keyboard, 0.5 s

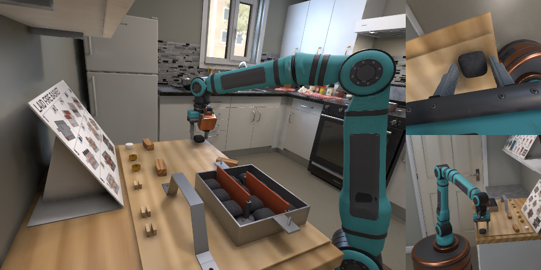R 6 320 920, 0 100 0, 94 0 35, 57. Camera 355, 2 32 95, 100 -7 0

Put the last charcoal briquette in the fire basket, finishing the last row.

> f1 x12
